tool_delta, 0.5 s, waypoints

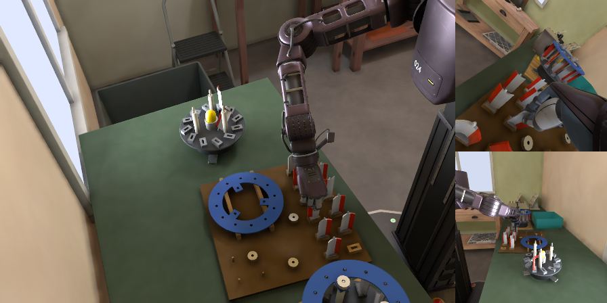R 144 906 650, 0 100 0, 23 0 -97, 0, tips 12 32 105, 20 43 106, 5 45 105, -8 33 54, -18 33 48. Base. Camera 1853, -6 73 68, 100 9 0

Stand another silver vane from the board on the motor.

R492479407500500506500t501507498i500500499m500498499r500500497l500501497 B500500500
